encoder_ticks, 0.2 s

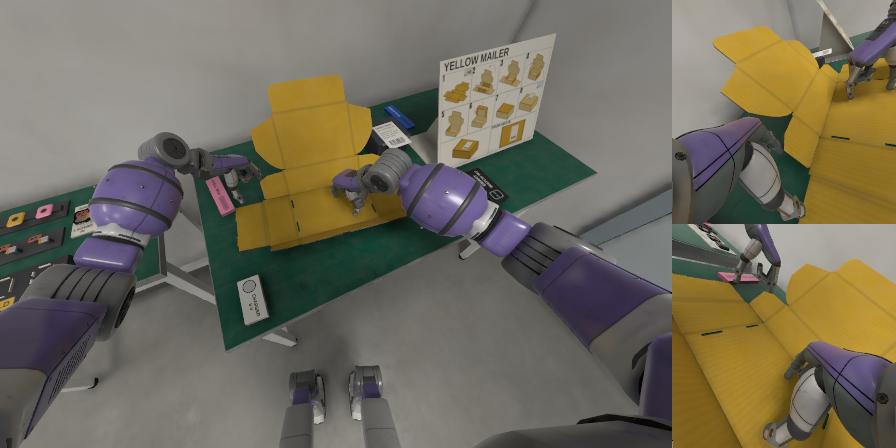R joints 63 31 -58 92 40 -55 13, 528 -57 796, -1 0 -100, 80 60 -1, 46, tips 15 4 123, 15 87 124, 6 44 74, -10 40 66. L joints 58 29 -21 70 63 -67 -26, 580 209 818, -12 -19 -97, -84 55 -1, 49, tips 15 -3 125, 15 -91 127, 6 -44 73, -10 -40 65. Torso joints 448. Base. Head -4 59. Camera 144 -5 1317, 52 -4 -86, -7 -100 0
2763,2399,1393,3094,2507,1419,2199,46,15,4,123,15,87,124,6,44,74,-10,40,66,2707,2382,1804,2843,2767,1285,1758,49,15,-3,125,15,-91,127,6,-44,73,-10,-40,65,448,0,0,2048,2003,2718

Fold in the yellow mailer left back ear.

2768,2384,1382,3067,2511,1405,2193,52,16,4,123,16,100,123,6,44,74,-10,40,66,2675,2378,1802,2875,2751,1306,1776,33,15,-8,125,15,-86,126,6,-44,72,-10,-40,64,447,0,0,2048,2003,2718
